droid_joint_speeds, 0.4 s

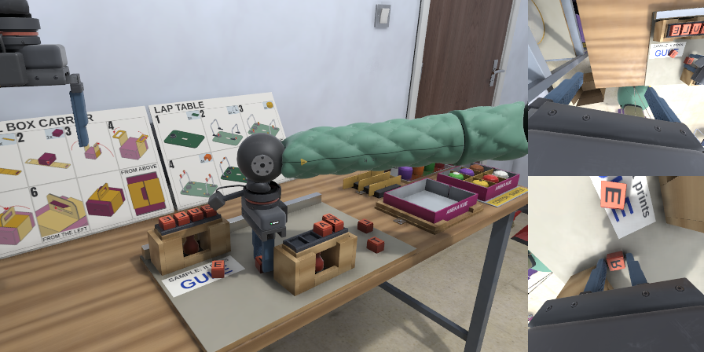R joints 66 15 -88 89 -114 85 -20, 730 121 814, 0 0 -100, 100 8 0, 36. L joints 61 69 -54 113 84 -101 40, 681 456 1096, 0 0 -100, 0 -100 0, 110. Torso joints 753. Camera 122 310 1227, 89 -28 -35, -30 -95 -1

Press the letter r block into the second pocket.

[0.01, 0.00, 0.01, 0.02, 0.01, 0.01, 0.01, 1.00, 0.00, 0.00, 0.00, 0.00, 0.00, 0.00, 0.00, 0.00, 0.000]
